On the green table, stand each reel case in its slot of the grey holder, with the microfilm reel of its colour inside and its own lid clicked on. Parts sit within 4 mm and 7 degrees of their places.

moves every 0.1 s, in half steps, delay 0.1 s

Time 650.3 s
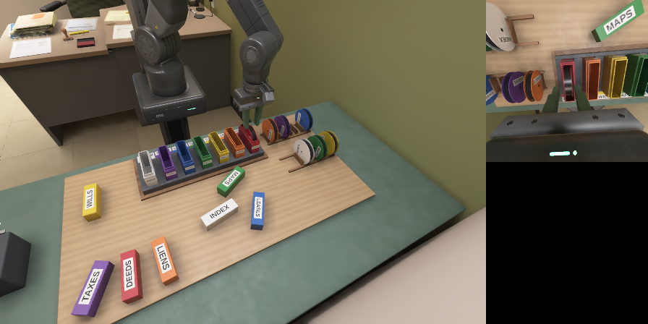C548 R514615396500600500410500456030e473485437

R569494547
R567504544
R552512535
R532516524501502498500
R513516511
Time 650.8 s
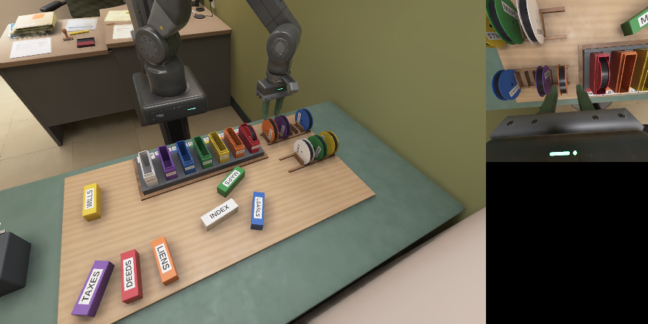C548 R530616406500600500410500456037e480487443

R501512503
hold
hold
hold
R497504501
R497518501499500502500
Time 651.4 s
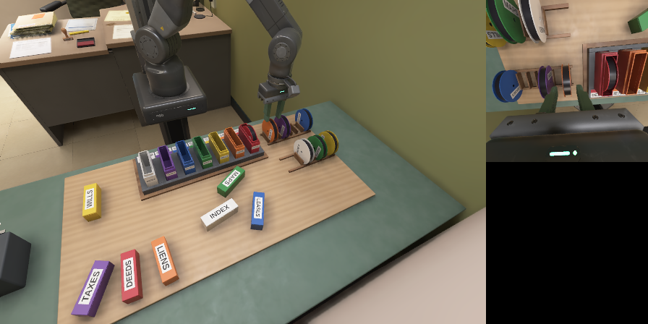C548 R531618407500600500410500457037e483488442

R497528501
R498528499
R498522499501500498479
R497510501
R497502501500500500500
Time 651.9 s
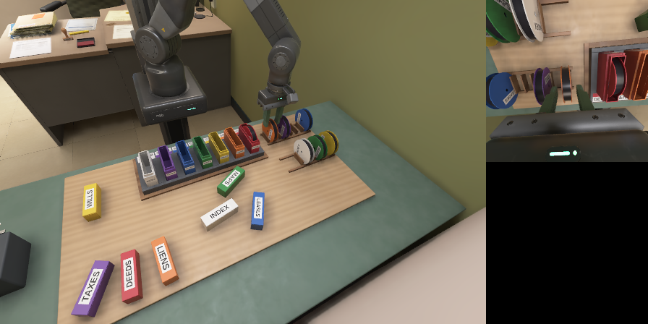C548 R531624407499600500410500457037e487492441

hold
hold
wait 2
R498498499500500500497
hold
hold
